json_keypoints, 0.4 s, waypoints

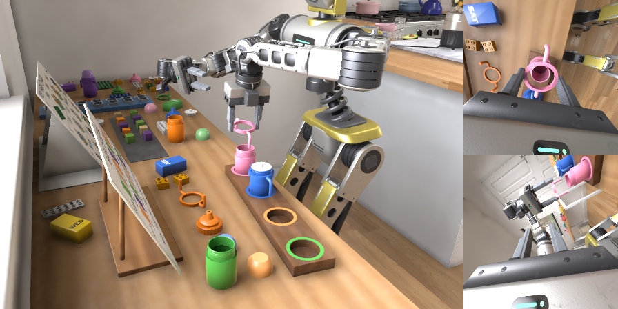R 406 -76 229, -30 95 -1, -25 -9 -96, 34. L 373 138 155, 1 -15 -99, -100 8 -2, 63. Base. Camera 821 1077 543, -37 -83 -42, -92 40 1
{"right": {"points": [442.5, -190.0, 230.1, 412.9, -73.3, 255.5, 399.1, -78.0, 203.1]}, "left": {"points": [371.4, 155.8, 274.0, 331.5, 141.4, 154.4, 413.9, 134.6, 156.3]}, "base": [0.0, 0.0, 0.000]}

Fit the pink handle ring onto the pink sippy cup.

{"right": {"points": [442.6, -190.0, 229.9, 412.9, -73.4, 255.4, 399.2, -78.1, 203.0]}, "left": {"points": [372.1, 149.6, 233.7, 335.8, 153.6, 113.7, 408.2, 145.1, 113.7]}}
